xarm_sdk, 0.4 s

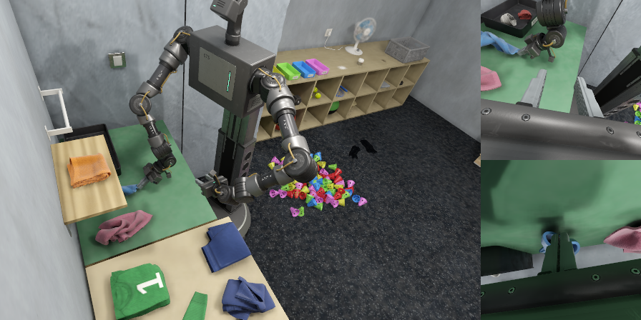R 489 -132 790, 71 -21 -67, 26 96 -3, 1. L 380 199 1038, -19 -89 -42, -98 21 0, 43. Base. Camera 1062 803 2058, -61 -39 -69, -64 75 15
right.set_servo_cartesian([489.4, -132.3, 789.8, -177.5, 48.0, 166.7])
right.set_gripper_position(9)
left.set_servo_cartesian([380.4, 198.8, 1037.7, -179.6, -65.1, -102.5])
left.set_gripper_position(334)
base.move(0.0, 0.0, 0.0)

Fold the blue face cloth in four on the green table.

right.set_servo_cartesian([488.7, -131.7, 789.7, -177.6, 48.0, 166.6])
right.set_gripper_position(0)
left.set_servo_cartesian([380.6, 199.0, 1037.7, -179.6, -65.1, -102.5])
